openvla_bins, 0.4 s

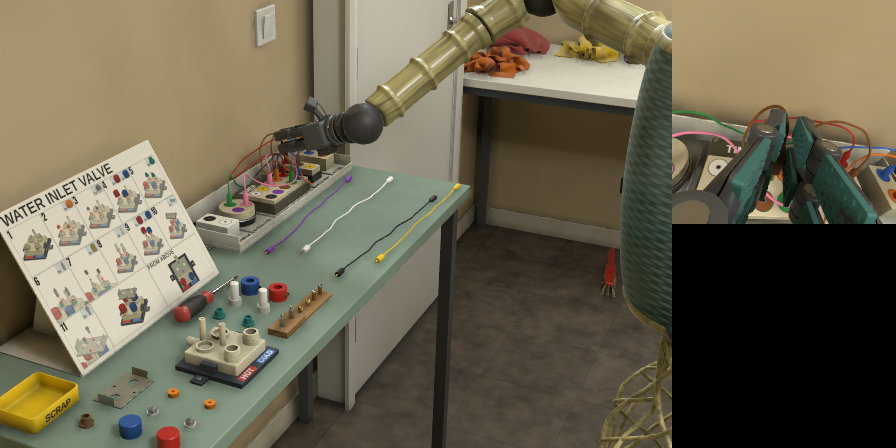R -113 -189 2233, -74 9 67, 60 -36 72, 10. Base. Camera 906, 0 -91 -41

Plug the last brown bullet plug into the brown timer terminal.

133 161 148 160 93 170 0 128 128 128
